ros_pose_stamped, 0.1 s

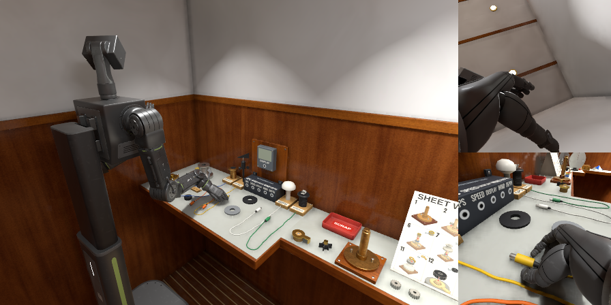R 488 -208 12, 58 -6 -82, -10 -99 0, 13, tips 14 21 104, 13 58 105, 5 36 62, -8 34 56, -18 33 50. L 353 202 487, 52 50 69, 6 79 -61, 81, tips 13 10 103, 18 -89 104, 3 -90 105, -11 -90 102, -24 -88 86. Base. Camera -415 -1002 731, 72 60 -35, 63 -78 -3
right_pose: {position: {x: 0.4884, y: -0.2083, z: 0.0116}, orientation: {x: 0.952, y: -0.048, z: 0.303, w: 0.015}}
right_gripper: {position: 0.0135}
right_thumb: {thumb_x: 0.0136, thumb_y: 0.0211, thumb_z: 0.1044}
right_index: {index_x: 0.0130, index_y: 0.0580, index_z: 0.1052}
right_middle: {middle_x: 0.0049, middle_y: 0.0363, middle_z: 0.0624}
right_ring: {ring_x: -0.0084, ring_y: 0.0336, ring_z: 0.0556}
right_little: {little_x: -0.0182, little_y: 0.0330, little_z: 0.0504}
left_pose: {position: {x: 0.3526, y: 0.2018, z: 0.4874}, orientation: {x: -0.304, y: 0.245, z: -0.117, w: 0.913}}
left_gripper: {position: 0.0806}
left_thumb: {thumb_x: 0.0127, thumb_y: 0.0103, thumb_z: 0.1033}
left_index: {index_x: 0.0178, index_y: -0.0890, index_z: 0.1043}
left_middle: {middle_x: 0.0033, middle_y: -0.0895, middle_z: 0.1053}
left_ring: {ring_x: -0.0106, ring_y: -0.0901, ring_z: 0.1021}
left_little: {little_x: -0.0236, little_y: -0.0879, little_z: 0.0857}
base: {forward: 0.0000, left: 0.0000, turn_left: 0.000}

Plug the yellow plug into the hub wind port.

right_pose: {position: {x: 0.4880, y: -0.2081, z: 0.0101}, orientation: {x: 0.953, y: -0.047, z: 0.299, w: 0.016}}
right_gripper: {position: 0.0067}
right_thumb: {thumb_x: 0.0126, thumb_y: 0.0261, thumb_z: 0.1044}
right_index: {index_x: 0.0130, index_y: 0.0540, index_z: 0.1052}
right_middle: {middle_x: 0.0048, middle_y: 0.0363, middle_z: 0.0624}
right_ring: {ring_x: -0.0085, ring_y: 0.0334, ring_z: 0.0559}
right_little: {little_x: -0.0180, little_y: 0.0330, little_z: 0.0505}
left_pose: {position: {x: 0.3529, y: 0.2017, z: 0.4874}, orientation: {x: -0.304, y: 0.245, z: -0.117, w: 0.913}}
base: {forward: -0.0001, left: -0.0002, turn_left: 0.000}
